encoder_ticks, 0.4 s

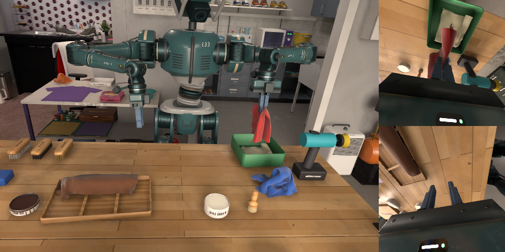R joints 90 57 -93 121 79 -77 -25, 429 -200 172, 21 8 -97, -98 0 -21, 31. L joints 109 69 -101 124 92 -87 59, 393 282 235, 15 1 -99, -8 100 0, 4. Torso joints 497. Base. Camera 1352 -60 604, -90 5 -43, 3 100 6
3069,2696,987,3423,2948,1166,1760,31,3284,2839,898,3463,3090,1058,2721,4,497,0,0,2048

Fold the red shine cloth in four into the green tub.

3069,2696,987,3424,2947,1166,1761,31,3285,2965,910,3480,3077,1029,2618,0,497,0,0,2048
